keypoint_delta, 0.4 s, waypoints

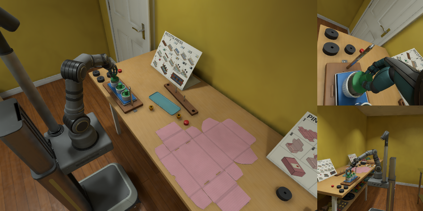R -316 776 1080, 0 100 0, 30 0 96, 17, tips 13 25 104, 20 54 105, 6 55 105. Base. Camera 1780, 0 71 71, 100 0 0

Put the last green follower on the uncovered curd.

R500505499504500515495500487t501511497i499495498m500495498 B500500500
